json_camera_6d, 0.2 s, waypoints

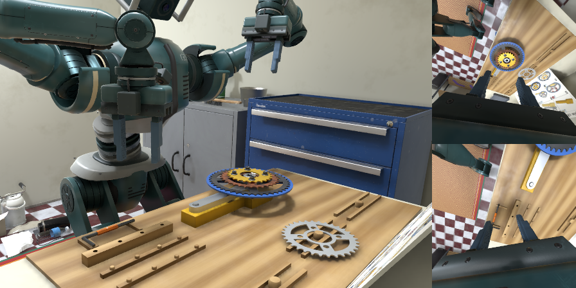R -137 19 647, -3 97 23, 98 7 -17, 53. L 109 -186 887, -16 98 -11, 90 10 -42, 55. Base. Camera 321, 4 -97 -23
{"right": {"position": [-0.137, 0.019, 0.647], "rotation": [0.180, -0.224, 0.958, 0.983, 0.068, -0.169], "gripper": 0.053}, "left": {"position": [0.109, -0.186, 0.887], "rotation": [0.402, 0.168, 0.900, 0.901, 0.100, -0.421], "gripper": 0.055}, "base": [0.000, 0.000, 0.000]}

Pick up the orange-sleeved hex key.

{"right": {"position": [-0.161, 0.068, 0.641], "rotation": [0.528, -0.180, 0.830, 0.849, 0.143, -0.508], "gripper": 0.026}, "left": {"position": [0.110, -0.170, 0.880], "rotation": [0.752, 0.309, 0.583, 0.627, -0.061, -0.777], "gripper": 0.030}, "base": [0.000, 0.000, 0.000]}
